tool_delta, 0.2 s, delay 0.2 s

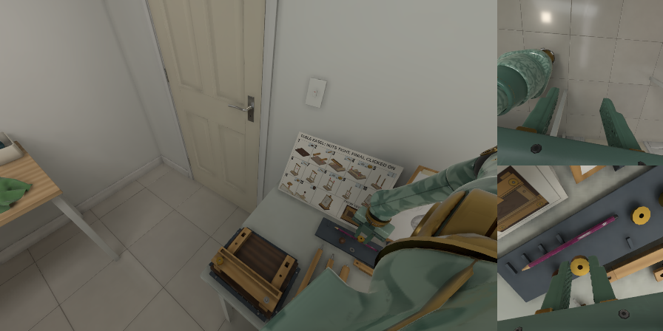R 419 692 371, 1 100 0, 62 -1 -78, 23. L -515 396 -47, 1 100 -1, -71 1 70, 54. Base. Head -35 42. Camera 764, 0 67 74, 100 0 0

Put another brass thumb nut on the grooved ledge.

R473424482501500431477 L500500500 E500500
